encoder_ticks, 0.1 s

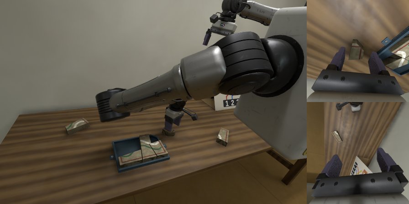R joints 107 18 -84 102 -72 89 -42, 444 23 467, 2 15 -99, 79 60 11, 94. L joints 41 48 -73 121 -127 88 -76, 365 199 69, -1 0 -100, -58 81 1, 63. Torso joints 465. Base. Camera -229 476 536, 85 -23 -47, -20 -97 10
3270,2254,1093,3206,1232,3057,1571,94,2512,2593,1220,3425,598,3055,1186,63,465,0,0,2048

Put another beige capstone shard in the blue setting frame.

3270,2254,1093,3206,1232,3057,1571,94,2510,2592,1219,3423,595,3052,1186,63,465,0,0,2048
